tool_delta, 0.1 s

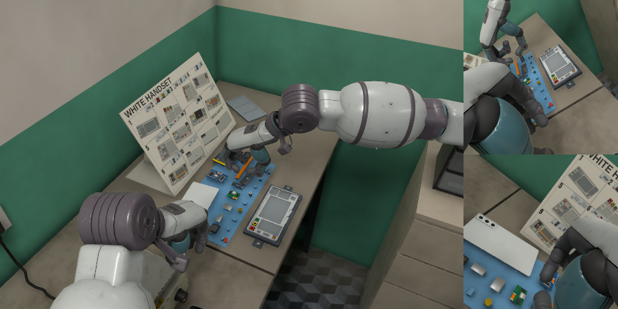R 32 677 703, -1 100 3, -93 -1 38, 4, tips 24 41 133, 27 76 136, 9 54 93. L -84 632 424, 0 100 0, -45 0 -89, 30, tips 21 -33 153, 30 -83 155, 6 -83 154. Base. Camera 786, 0 66 75, 100 0 0

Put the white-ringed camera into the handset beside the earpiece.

R496497501500501500501t500501500i500499500m500500500 L500500500t500500500i500500500m500500500 B500500500
